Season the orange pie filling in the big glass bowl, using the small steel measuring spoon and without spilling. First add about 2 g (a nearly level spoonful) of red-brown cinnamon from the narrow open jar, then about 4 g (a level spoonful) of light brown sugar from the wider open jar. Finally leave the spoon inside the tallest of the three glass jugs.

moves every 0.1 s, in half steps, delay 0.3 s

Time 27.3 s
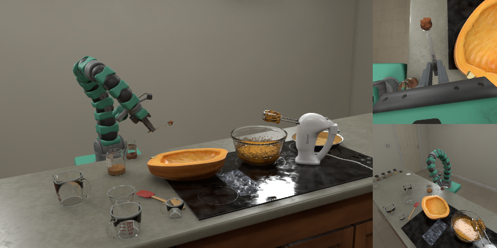C516 R463617648547583530553501415013e388542667

R601496480498508501500
R600498483498508501500
R601498480498508501500
R601498480497506503500
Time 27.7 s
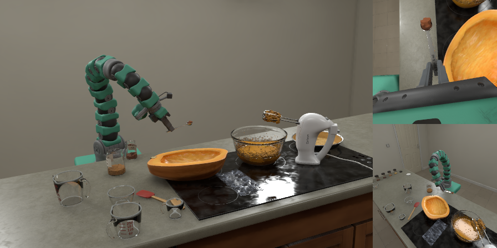C516 R485616644547584526548501412013e408541663

R601498480497506503500
R602498482498508501500
R601500480498508501500
R601500480496508502500
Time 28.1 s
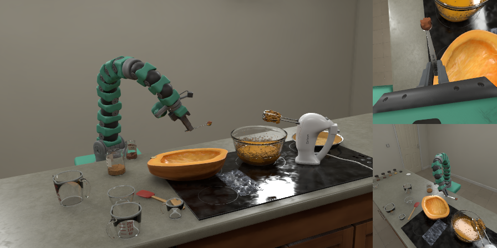C516 R507616640545586523544501410013e429542661

R603504479497508503500
R595504481499506503500
R591504482498506501500
R571506487
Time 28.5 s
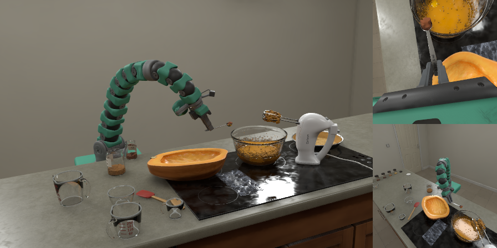C516 R529616636543588519539501408013e450548659

R549504491499504498500
R523500492
R508502498500502500500
hold
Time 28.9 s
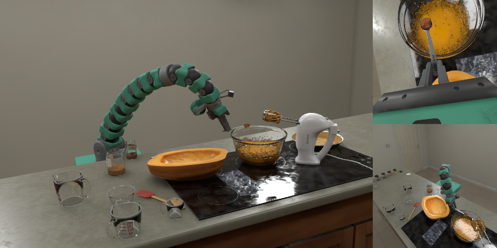C516 R547617632543589517537500407013e468558655

hold
hold
hold
R500496500496500502500
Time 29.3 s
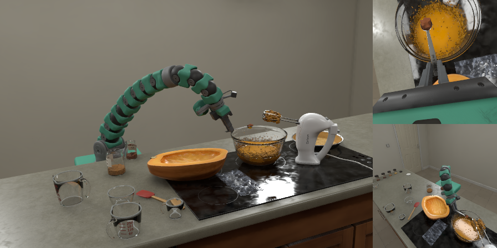C516 R549617632543589516535500406013e470561654

R499492498490498502500
R499488498480498505500
R500484500471498509500
R501482502466498511500
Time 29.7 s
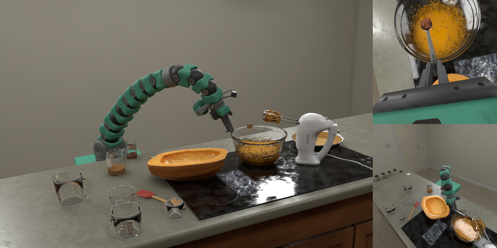C516 R549617631542590515535499406013e470560654

R500482500463498510500
R500482500463498510500
R503480503463498510500
R503480503463498510500
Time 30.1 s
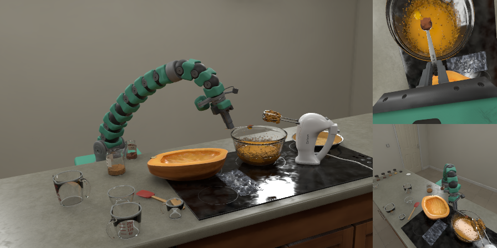C516 R549614631536593495538481410013e473557662

R503480505463496510500
R502482508463496510500
R502484508464498512500
R505484511464498512500
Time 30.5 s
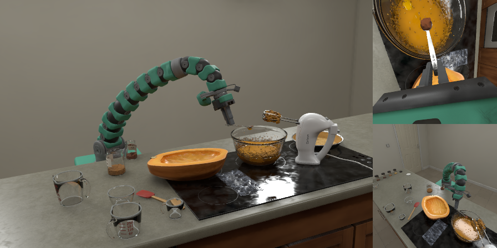C516 R550610631529591469542459419013e476556675

R504486509465498510500
R503486512465498510500
R504484514463498510500
R507486515463498510500e513526558
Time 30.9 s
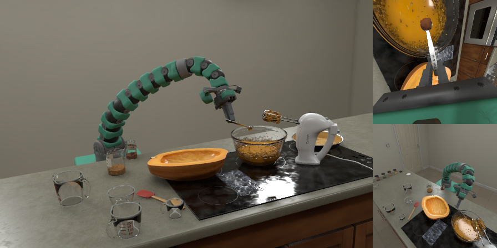C516 R550607633522581446548443434013e479558688

R506486517464496512500
R506488517464496512500
R505490515463498510500
R506492517463498510500
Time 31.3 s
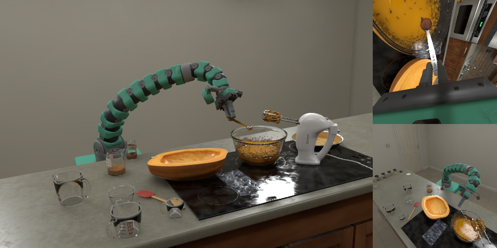C516 R552605636517565426554431452013e482563701

R504494518463498510500e511546543
R504494518463498510500e512538550
R506496522464498512500e512534550
R507498521464498512500e514536544
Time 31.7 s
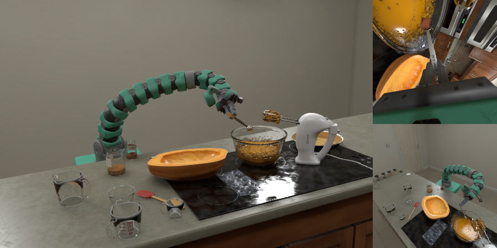C516 R553603640514543411561425474013e484572711

R505498520463498510500e513542538
R506498522463498510500e511544534
R505500520464498512500e514540531
R506506522464498512500e514546526
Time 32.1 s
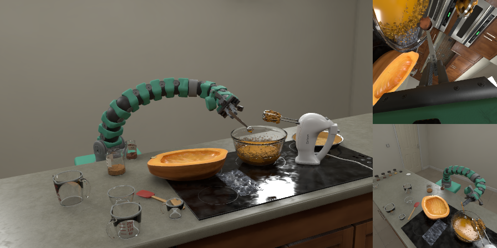C516 R554603644514518403568427496013e487580721

R505506520465498510500e512546521
R507506519465498510500e514546516
R504504518469498510500e514540511
R503506512479500507500e509530505
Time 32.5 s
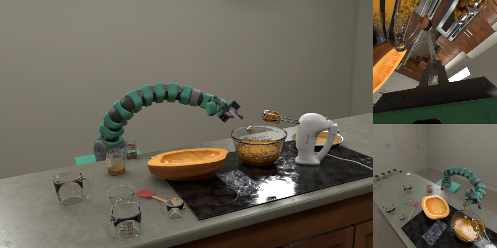C516 R555604648515492402574435517013e489590728

R502502508488500503500e507520501
R502500504494500501500e502512499
Re500504500
hold
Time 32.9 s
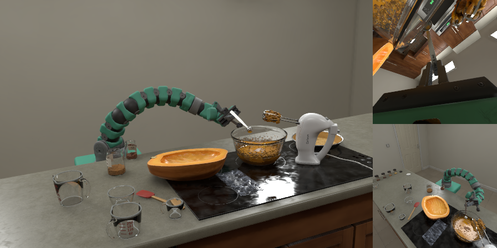C516 R556606651518473405577444530013e492598731

R498498501
hold
hold
hold
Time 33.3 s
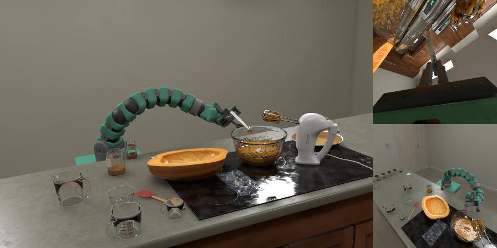C516 R556606652518472406577445531013e492599731

hold
hold
hold
hold
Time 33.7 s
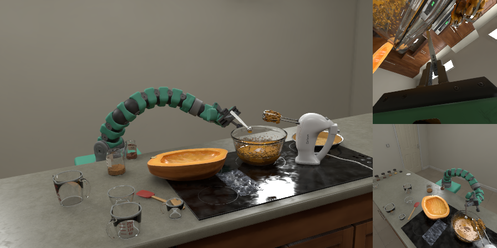C516 R556606652518472406577445531013e492599731

hold
R488490499502502499500
R474480496508504498500
R453464493514508498500
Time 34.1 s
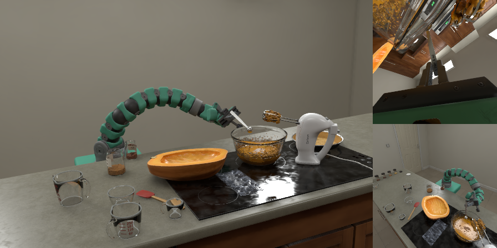C516 R556606652518472406577445531013e492599731

R433452489521512497500
R419444487524512495500
R412444486529514496500
R404444483531518495500e444390502
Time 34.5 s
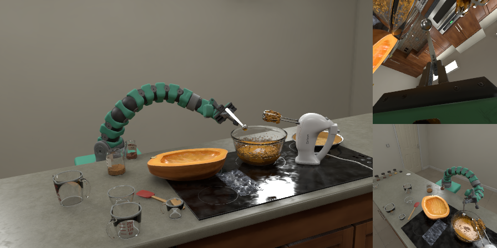C516 R549601650514479403578442524013e489593733

R405450484531518495500e440394490
R399460482533518496500
R397462481533518496500
R394472480533518496500
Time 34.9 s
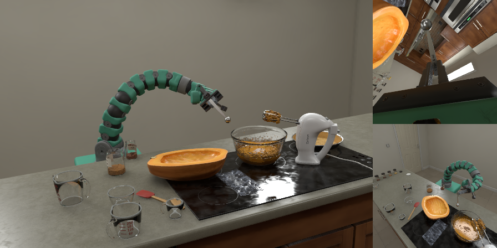C516 R529589647503500400577436503013e477572736

R393480479532518494500
R391488478532520494500
R389492478531520497500e425436447
R389496478533518496500
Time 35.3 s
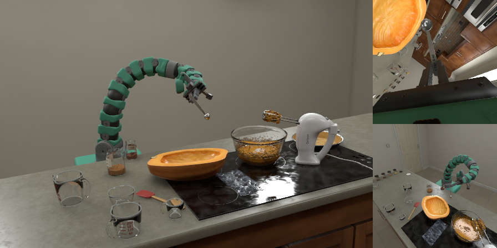C516 R506583642492525403574436477013e461552732

R391496478533518496500
R388496477533520496500
R391498478533520496500e421462433
R389498478533518496500e417468430
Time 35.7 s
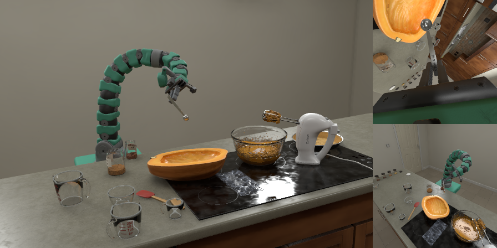C516 R483582637482548414567442453013e444538721

R391502479531518497500e420478431
R391504479530518497500e421484433
R391512479532518498500e425490438
R394522480531518497500e437496450
